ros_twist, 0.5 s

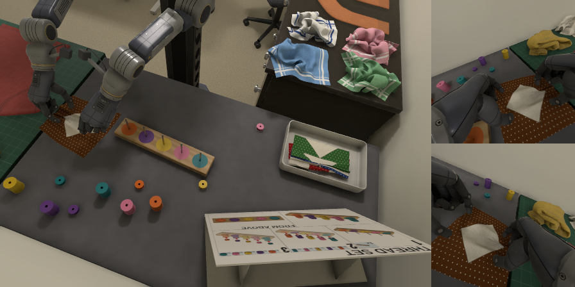R 566 -116 27, 2 29 -96, 100 -8 -1, 30, tips 15 16 124, 15 78 126, 6 44 74, -10 41 66, -21 39 59. L 576 0 51, -2 -39 -92, -100 6 0, 35, tips 15 -12 125, 15 -81 126, 6 -43 74, -10 -40 66, -21 -39 60. Base. Camera 890 443 740, -49 -9 -87, -33 94 9

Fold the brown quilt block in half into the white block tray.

right_twist: {linear: {x: -0.001, y: -0.001, z: -0.024}, angular: {x: 0.00, y: 0.00, z: 0.00}}
right_gripper: {position: 0.030}
right_thumb: {thumb_x: 0.000, thumb_y: 0.000, thumb_z: 0.000}
right_index: {index_x: 0.000, index_y: 0.000, index_z: 0.000}
right_middle: {middle_x: 0.000, middle_y: 0.000, middle_z: 0.000}
right_ring: {ring_x: 0.000, ring_y: 0.000, ring_z: 0.000}
right_little: {little_x: 0.000, little_y: 0.000, little_z: 0.000}
left_twist: {linear: {x: 0.000, y: 0.000, z: 0.000}, angular: {x: 0.00, y: 0.00, z: 0.00}}
left_gripper: {position: 0.035}
left_thumb: {thumb_x: 0.000, thumb_y: 0.000, thumb_z: 0.000}
left_index: {index_x: 0.000, index_y: 0.000, index_z: 0.000}
left_middle: {middle_x: 0.000, middle_y: 0.000, middle_z: 0.000}
left_ring: {ring_x: 0.000, ring_y: 0.000, ring_z: 0.000}
left_little: {little_x: 0.000, little_y: 0.000, little_z: 0.000}
cmd_vel: {linear: {x: 0.000, y: 0.000}, angular: {z: 0.000}}
